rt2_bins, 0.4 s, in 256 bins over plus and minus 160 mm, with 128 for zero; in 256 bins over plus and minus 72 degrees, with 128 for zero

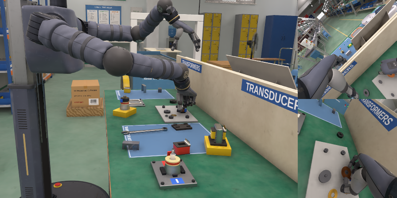R 603 -53 12, 0 0 -100, 43 90 0, 19, tips 17 22 107, 17 69 107, 6 43 70, -10 40 62, -21 40 56. L 616 89 284, 0 0 -100, -100 0 0, 96, tips 15 12 123, 21 -106 124, 4 -106 125, -13 -107 122, -28 -104 102. Base. Camera 464 -1218 358, -1 97 -24, 100 2 2

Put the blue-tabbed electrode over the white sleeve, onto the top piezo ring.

0 127 122 145 128 128 128 243 128 128 128 128 127 127 128 128 127 128 129 127 129 129 127 128 128 128 128 128 128 0 128 128 128 128 128 128 128 128 128 128 128 128 128 128 128 128 128 128
